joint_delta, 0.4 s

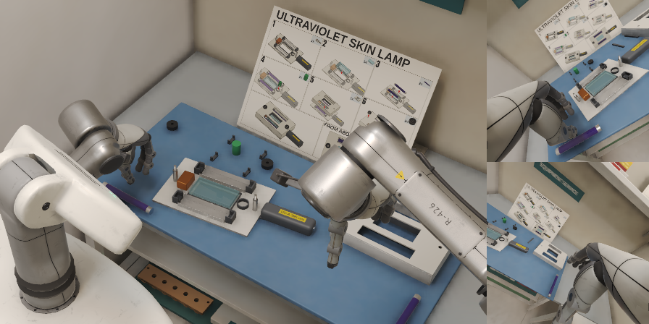R joints 73 64 -39 130 -109 102 -107, 488 -169 367, 0 0 -100, 100 0 0, 104, tips 9 -10 133, 25 112 135, 7 113 135, -11 113 131. L joints 9 31 -4 122 22 -89 26, 567 369 105, 0 -2 -100, -100 -7 0, 21, tips 15 -32 134, 26 -70 135, 7 -69 135, -11 -44 71. Torso joints 816. Base. Camera -280 -513 1315, 58 42 -70, 60 -80 2

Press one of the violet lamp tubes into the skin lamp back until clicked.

R500500499499499500499500 L465515516494514539466505t499502500i500498500m500498500r500500500 B500500500
